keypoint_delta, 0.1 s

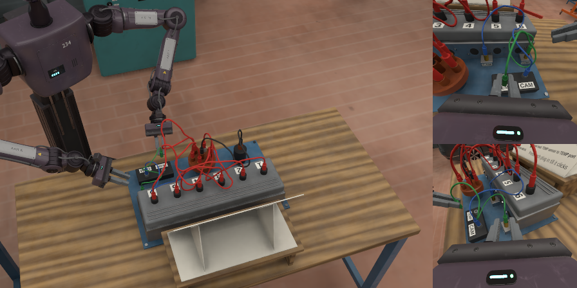R -335 1456 1069, 86 50 -2, -3 0 -100, 21. L -214 1483 1232, 12 56 -82, -99 0 -14, 12. Base. Camera 1590, 1 76 65, 100 -1 0

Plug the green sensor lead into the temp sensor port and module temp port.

R500501500499500500499500500 L502512489512498500488498497 B500500500
